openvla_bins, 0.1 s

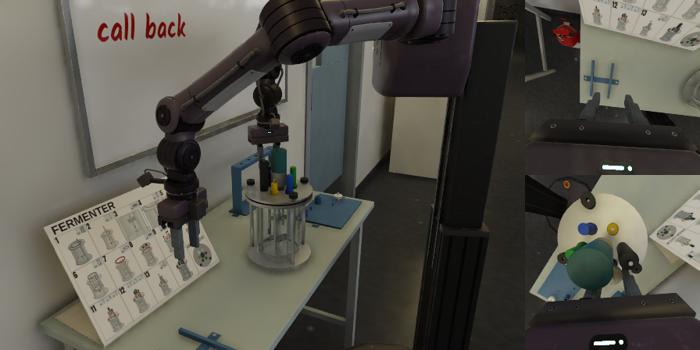R 18 -29 1261, 2 94 34, -96 11 -27, 34. L -161 154 901, 1 94 35, 43 -32 84, 44. Base. Camera 691, -2 -94 -34

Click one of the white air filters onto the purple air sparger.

128 129 128 128 128 128 57 128 128 128 128 128 128 103 128 128 128
